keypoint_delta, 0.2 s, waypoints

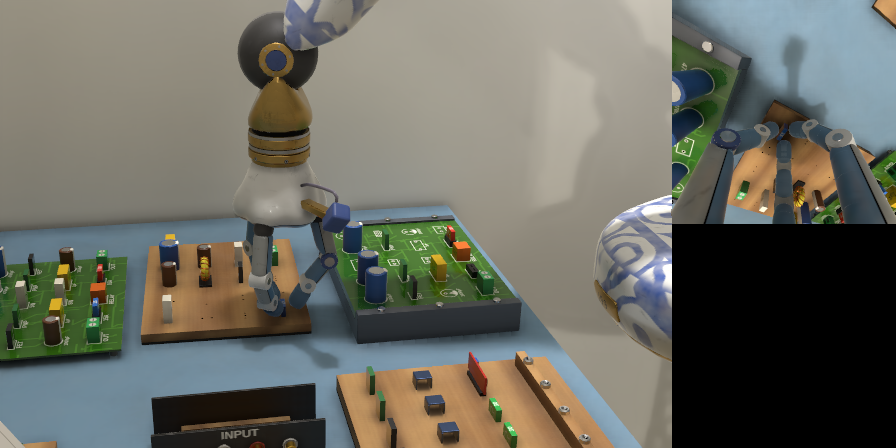R -54 423 838, -1 100 0, -99 -1 -16, 15, tips 0 -16 146, 14 8 146, -13 8 146. Base. Camera 455, 0 38 93, 100 -1 0

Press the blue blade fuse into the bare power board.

R500504500484499497514499502t500507501i495497501m505497501 B500500500
